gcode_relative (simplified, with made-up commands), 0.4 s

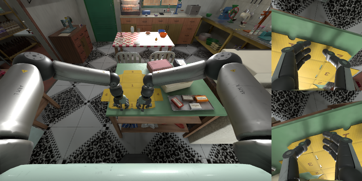R 520 -62 23, 12 4 -99, 17 98 6, 33, tips 0 -27 145, 23 25 146, 0 24 146, -23 24 146. L 524 109 23, 12 -4 -99, -17 98 -6, 33, tips 0 26 145, 23 -25 147, 0 -25 147, -23 -24 146. Base. Head 0 49. Camera 133 0 659, 66 0 -75, 0 -100 0

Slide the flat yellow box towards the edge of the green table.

T1 G91 G1 X-16.3 Y-3.7 Z-0.5 A-1.2 B6.1 C0.2 S37.7
T2 G91 G1 X-16.2 Y-4.1 Z-0.6 A1.3 B5.9 C0.4 S36.9
